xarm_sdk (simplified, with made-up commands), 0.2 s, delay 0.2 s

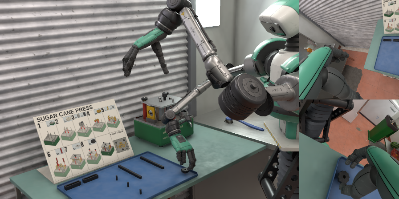R 384 -143 41, 0 1 -100, -60 80 1, 44, tips 15 18 124, 24 77 125, 6 76 125, -10 40 66, -21 40 59. L 505 207 526, 0 0 -100, -100 0 0, 96, tips 15 12 123, 21 -106 124, 4 -106 125, -13 -107 122, -28 -104 102. Base. Camera 403 1315 739, 8 -96 -26, -100 -8 -4
right.set_servo_cartesian([383.7, -143.2, 41.3, 179.6, 0.0, -143.5])
right.set_gripper_position(387)
right.move_thumb(14.7, 17.7, 123.8)
right.move_index(23.9, 76.5, 125.1)
right.move_middle(6.3, 76.4, 124.9)
right.move_ring(-9.7, 40.4, 66.0)
right.move_little(-21.5, 39.5, 59.0)
left.set_servo_cartesian([504.5, 207.5, 526.0, 179.9, -0.1, -89.9])
left.set_gripper_position(850)
left.move_thumb(15.1, 12.0, 123.1)
left.move_index(21.1, -105.7, 124.2)
left.move_middle(4.0, -106.2, 125.3)
left.move_ring(-12.5, -106.9, 121.5)
left.move_little(-28.1, -104.4, 102.2)
base.move(0.0, 0.0, 0.0)

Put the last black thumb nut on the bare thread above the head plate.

right.set_servo_cartesian([388.3, -141.0, 25.6, 179.6, 0.0, -143.4])
right.set_gripper_position(328)
right.move_thumb(14.7, 22.7, 123.8)
right.move_index(23.9, 72.5, 125.1)
right.move_middle(6.3, 72.4, 124.9)
right.move_ring(-9.7, 40.4, 66.1)
right.move_little(-21.3, 39.5, 58.4)
base.move(0.1, 0.0, 0.0)
